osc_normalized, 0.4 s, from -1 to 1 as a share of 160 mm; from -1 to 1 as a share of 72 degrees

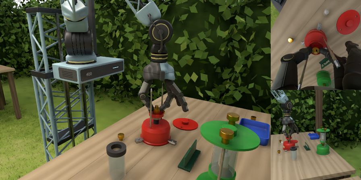R 563 -73 140, -1 0 -100, 76 65 -1, 21, tips 0 -24 175, 30 102 173, 0 20 178, -30 104 171. Camera 875 -686 426, -53 79 -31, 83 56 0

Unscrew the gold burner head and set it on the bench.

[0.000, 0.000, 0.000, 0.002, -0.001, -0.019, 0.68, 0.000, -0.060, 0.013, 0.000, 0.014, -0.008, 0.000, 0.076, 0.023, 0.000, 0.011, -0.008]
